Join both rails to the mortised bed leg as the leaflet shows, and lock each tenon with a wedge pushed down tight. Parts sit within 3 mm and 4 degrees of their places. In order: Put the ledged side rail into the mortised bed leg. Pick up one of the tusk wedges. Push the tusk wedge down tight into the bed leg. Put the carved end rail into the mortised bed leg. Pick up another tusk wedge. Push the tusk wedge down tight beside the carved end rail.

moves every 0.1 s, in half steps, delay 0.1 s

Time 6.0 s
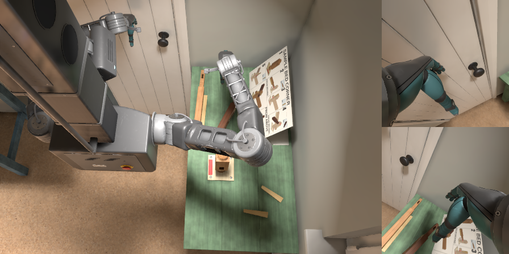C569 R518825434500600500503500600096t515488623i521606624m504606625r487607622e535756323 L420819481500600501495501400096t515512623i521394624m504394625r487393622e331793440

hold
L490502492500504500500
L473506484499510502500
L448516474495518505500
L430526466491524506500
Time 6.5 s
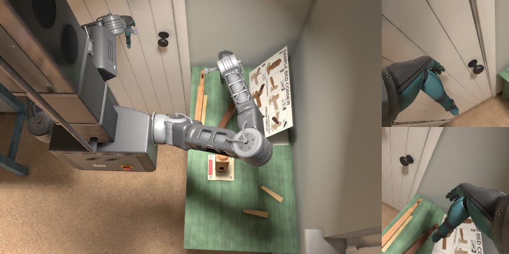C569 R518825434500600500503500600096t515488623i521606624m504606625r487607622e535756323 L414820477498600499488499401096t515512623i521394624m504394625r487393622e324795438

L420532468487524507500
L418536477485522506500
L433530486486516501500
L451520491492512500500e450508471
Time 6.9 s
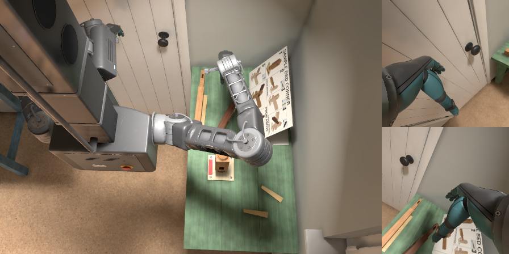C569 R518825434500600500503500600096t515488623i521606624m504606625r487607622e535756323 L397827471494599491472489405096t515512623i521394624m504394625r487393622e307801430

L472512494496506501500
hold
L498502500498500500500
hold
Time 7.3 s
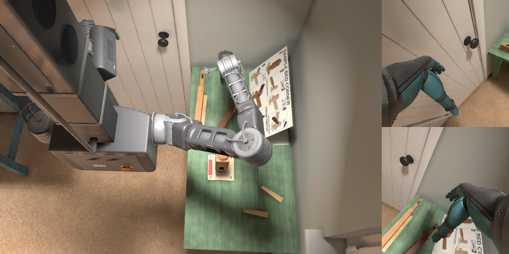C569 R518825434500600500503500600096t515488623i521606624m504606625r487607622e535756323 L393829471493599489469487406096t515512623i521394624m504394625r487393622e304801428

hold
B498500497
B494500489
B489500478
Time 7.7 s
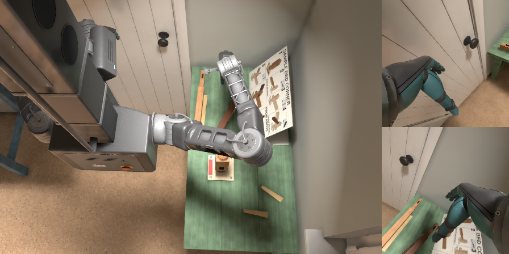C569 R519825432500600500505500600096t515488623i521606624m504606625r487607622e535756321 L395829470493599489468487406096t515512623i521394624m504394625r487393622e305801428

L501500498 B483500467
B477499457
B472498447
B467497439
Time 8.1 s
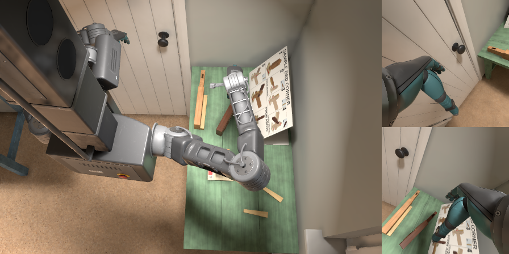C569 R531825404500600500520500598096t515488623i521606624m504606625r487607622e530756296 L413829460491599490455487412096t515512623i521394624m504394625r487393622e316801432

B464495433
B461493428
B459490424
B458487422
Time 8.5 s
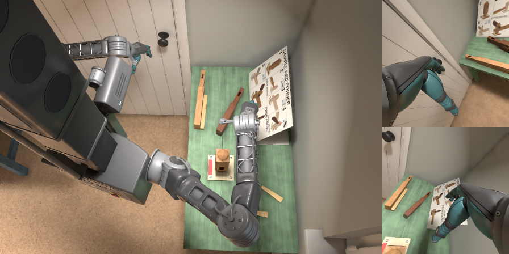C569 R541825364500600500538500593096t515488623i521606624m504606625r487607622e518756254 L436829442490599492439487422096t515512623i521394624m504394625r487393622e338800433

B459485421
B460482422
B463481425
B467480429
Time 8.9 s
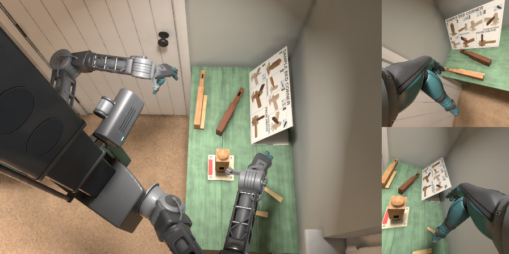C569 R547825313500600500559500581096t515488623i521606624m504606625r487607622e498756211 L463829413488599494422487439096t515512623i521394624m504394625r487393622e365800427

B471480435
B475482442
B480483451
B485486460
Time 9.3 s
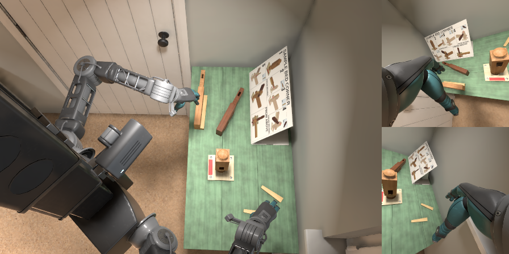C569 R546825271500600500573500568096t515488623i521606624m504606625r487607622e480756183 L483829385487599497412487455096t515512623i521394624m504394625r487393622e388800419

B489489470
B493493481
B497497492
hold
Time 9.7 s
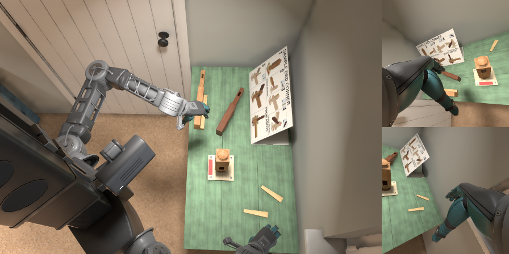C569 R544825260500600500576500564096t515488623i521606624m504606625r487607622e473756174 L488829377487599498410487459096t515512623i521394624m504394625r487393622e396800415

hold
hold
hold
hold
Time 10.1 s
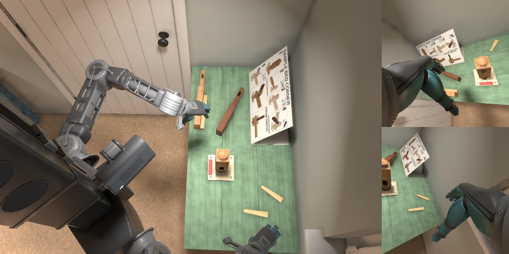C569 R545825261500600500576500565096t515488623i521606624m504606625r487607622e474756174 L488829378487599497410487459096t515512623i521394624m504394625r487393622e396801416

hold
hold
hold
R501502504500498500500
R504504509498496500500
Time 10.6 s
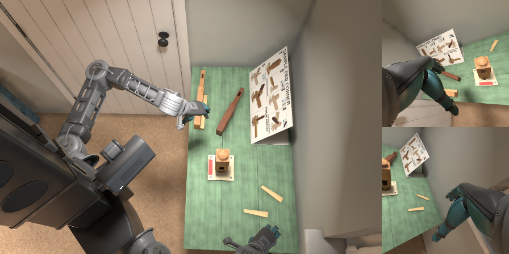C569 R545826261500600500576500565096t515488623i521606624m504606625r487607622e474756174 L488829378487599497410487459096t515512623i521394624m504394625r487393622e396801416

R508506515498492499500
R511510520497488497500e533518500
R513514528497486497500e546526501
R516518533498484499500e554530503
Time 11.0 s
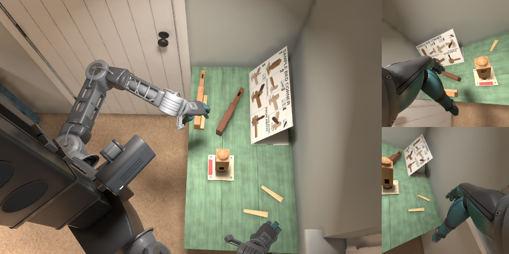C569 R547828265501600498571501571096t515488623i521606624m504606625r487607622e481760174 L488829378487599498410487459096t515512623i521394624m504394625r487393622e396801416

R520520538497482497500e559534506
R519524543497480497500e564544509
R520528547499478496500e564552511
R523532550501480496500e565562515
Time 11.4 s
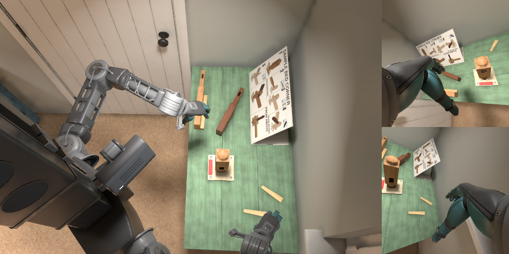C569 R551833275504600497559501581096t515488623i521606624m504606625r487607622e495769176 L488829378487599498410487459096t515512623i521394624m504394625r487393622e396800416

R523534552501482496500
R523536552501482496500
R523540550503484497500
R522544546506486499500
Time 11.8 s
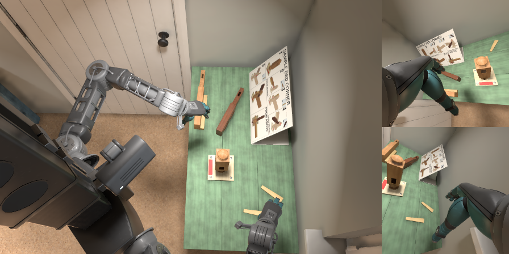C569 R556841286507600499548498588096t515488623i521606624m504606625r487607622e509786181 L488829378487599498410487459096t515512623i521394624m504394625r487393622e396801416

R521548542506490499500
R520550538506494499500
R519554535506496501500e516594523
R519556526504498501500e509598527
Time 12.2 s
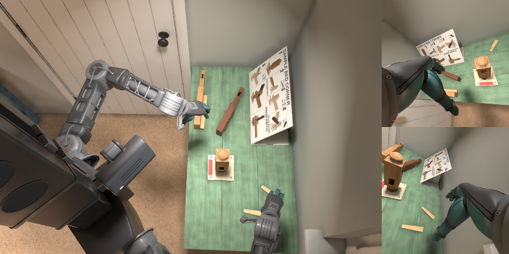C569 R560852295507600504543494590096t515488623i521606624m504606625r487607622e515807186 L488829378487599498410487459096t515512623i521394624m504394625r487393622e396801416

R515560519505502503500e497592523
R514558513505502503500e491584523
R510558508503504503500e487578522
R509556504501506504500e484568520
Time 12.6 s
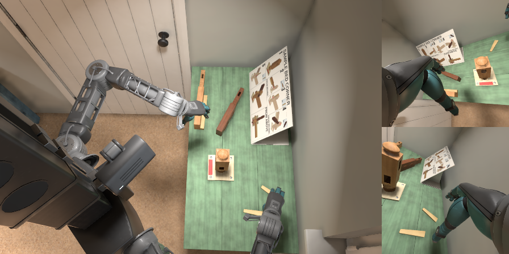C569 R563865298504600507545493589096t515488623i521606624m504606625r487607622e513826191 L488829378487599497410487459096t515512623i521394624m504394625r487393622e396801416

R504552501501504506500e480562517
R504546499501504506500e479552515
R501540498499504504500e482542513
R501530498499504502500e486532510
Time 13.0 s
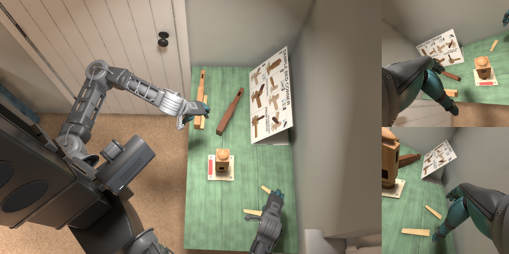C569 R564875298500600507548494588096t515488623i521606624m504606625r487607622e509837195 L488829378487599497410487459096t515512623i521394624m504394625r487393622e396800416

R500520498e489522507
R500510498
R500504498
hold
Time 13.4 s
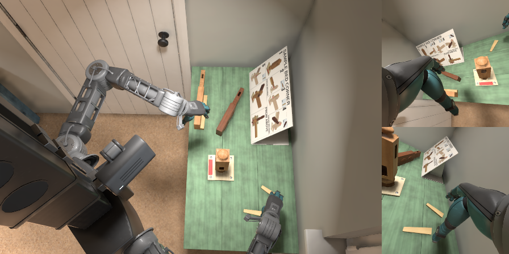C569 R564878297499600507549495587096t515488623i521606624m504606625r487607622e508840196 L488829378487599497410487459096t515512623i521394624m504394625r487393622e396801416

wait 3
Li501500500r500513502
Li502500500m501500500r500540494
Li502500500m502500500r502560468
Lm502500500r503549450
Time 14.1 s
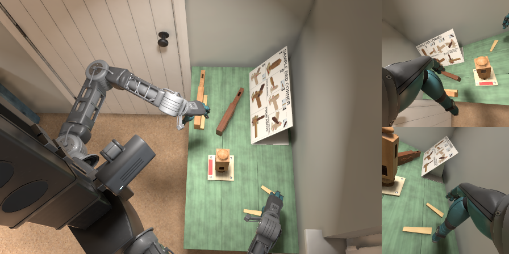C569 R564878297499600507549495587096t515488623i521606624m504606625r487607622e508840196 L488829378487599497410487459096t515512623i523395624m505394625r487424619e396801416

Lr503522454
hold
hold
hold
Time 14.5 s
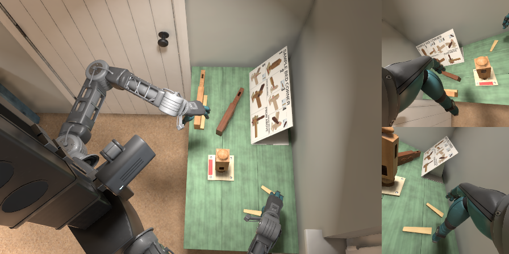C569 R564878297499600507549495587096t515488623i521606624m504606625r487607622e508840196 L488829378487599497410487459096t515512623i523394624m506394625r490460567e396801416

hold
Ri501500500r500487501
Ri502500500m501500500r500460494
Ri502500500m502500500r502440468
Rm502500500r503451451
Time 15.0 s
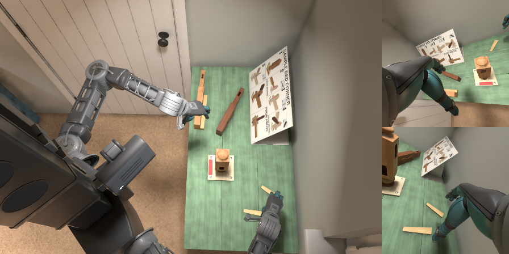C569 R564878297499600507549495587096t515488623i523605624m505606625r487576619e508840196 L488829378487599497410487459096t515512623i523394624m506394625r490460566e396801416

Rr503478454
Rr501496476
hold
Rt500502501i500497501m500498500r500500498 Lt500498501i500503501m500502500
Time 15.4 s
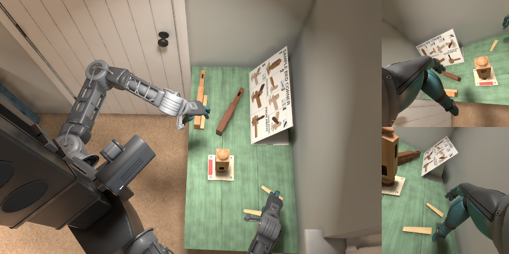C569 R564878297499600507549495587096t515488623i523606624m506606625r490540567e508840196 L488829378487599497410487459096t515512623i523394624m506394625r490460566e396801416

R505510511498502500500t500512501i500485501m500488500 L500510510500502500500t500488501i500515501m500512500
R512522526t500511501m500488500 L502524526500506498500t500489501m500512500
R522538546498504500500t500513501i501489500m500488500 L503542547499512496500t500487500i501511500m500512500
R529554561496506499500t500512500i501490500m500488500 L505558563501516496500t500488500i501509500m500512500
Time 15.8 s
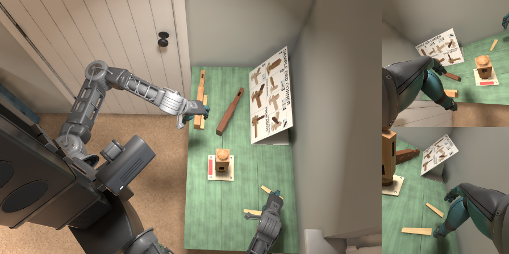C569 R566881301499600506550496587079t515499624i523591626m506595625r490540566e509845202 L488832382488599498408488462079t515501624i523409626m506405625r490460566e392803416

R532562572495506497500t500512500i500489500m500488500 L505568573501520496500t500494500i500504500m500510500
R535566576495506497500t500511500i500489500m500488500 L506572577501520494500t500494500i500504500m500505500
R531572567496504499500t500509500i500495500m500495500 L505574579499520494500t500494500
R523574552496504499500t500503500i500497500m500495500 L505574579499522494500t500499500i500501500m500501500
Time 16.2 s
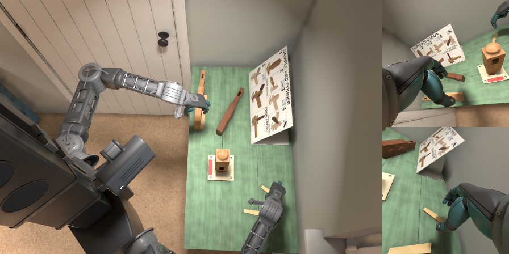C569 R573897318499600502554499584049t515515625i524578626m506580625r490540566e512853221 L490849400491600500403491478059t515490624i524416626m506416625r490460566e382810417

R515566529t500502500 L507574579500520492500t500495500i500502500m500504500r500500499e473520498
R507550511t500502499i500497499 L506576577500520492500t500501500i500501500m500501500r499500500
R502530500t500500499i500499500 L507574579501520494500r499500500
Rt500501500 L507574579501520494500
